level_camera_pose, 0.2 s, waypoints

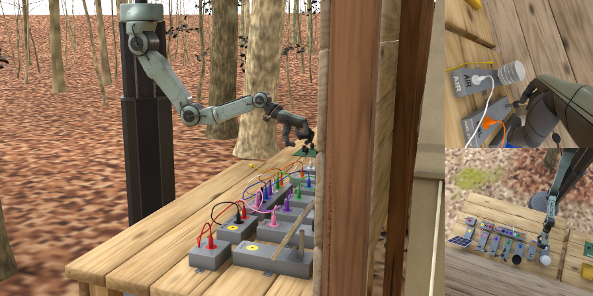R 325 455 1979, 15 85 -51, 99 -14 4, 21, tips 22 28 129, 23 84 131, 8 52 90, -13 48 80. Base. Camera 625, 0 23 97, 100 2 0
R581614745515585449599486504021t500500500i500500500m500500500r500500500 B500500500

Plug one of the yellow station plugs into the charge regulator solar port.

R572603760503599483599500517042t496486515i497514515m500500499r500500501
